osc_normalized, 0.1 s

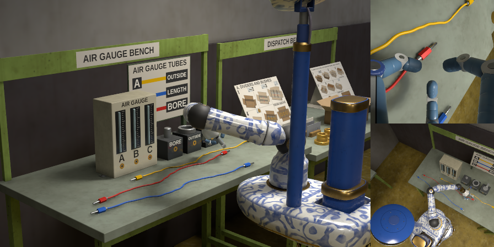R 557 -208 931, 6 -70 -71, -85 -41 33, 35, tips 0 -26 132, 22 13 133, -22 13 133. Base. Camera -986 1685 1671, 66 -71 -26, -73 -68 0

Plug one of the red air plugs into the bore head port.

[0.014, -0.015, -0.034, 0.000, 0.000, 0.000, 0.51, 0.000, 0.000, 0.000, 0.000, 0.000, 0.000, 0.000, 0.000, 0.000, 0.000, 0.000, 0.000]
